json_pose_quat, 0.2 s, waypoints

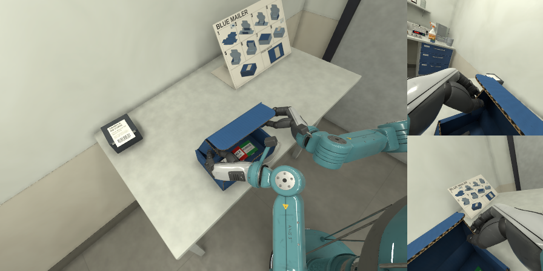R 536 -107 155, 85 27 -44, 31 -95 0, 4, tips 15 39 124, 21 59 125, 4 56 126. L 579 100 158, 83 -34 -44, -39 -92 -1, 2, tips 15 -37 125, 21 -56 126, 4 -52 126. Base. Camera 366 301 675, 45 -36 -82, -73 -68 -10
{"right": {"position": [0.536, -0.107, 0.155], "rotation": [0.081, -0.839, -0.132, -0.522], "gripper": 0.004, "thumb": [0.015, 0.039, 0.124], "index": [0.021, 0.059, 0.125], "middle": [0.004, 0.056, 0.126]}, "left": {"position": [0.579, 0.100, 0.158], "rotation": [0.101, 0.831, -0.169, 0.519], "gripper": 0.002, "thumb": [0.015, -0.037, 0.125], "index": [0.021, -0.056, 0.126], "middle": [0.004, -0.052, 0.126]}, "base": [0.000, 0.000, 0.000]}

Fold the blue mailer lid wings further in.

{"right": {"position": [0.533, -0.105, 0.145], "rotation": [0.113, -0.813, -0.162, -0.548], "gripper": 0.000, "thumb": [0.017, 0.053, 0.118], "index": [0.020, 0.049, 0.121], "middle": [0.004, 0.047, 0.122]}, "left": {"position": [0.567, 0.097, 0.148], "rotation": [0.084, 0.821, -0.134, 0.549], "gripper": 0.000, "thumb": [0.016, -0.049, 0.120], "index": [0.020, -0.040, 0.121], "middle": [0.004, -0.048, 0.123]}}
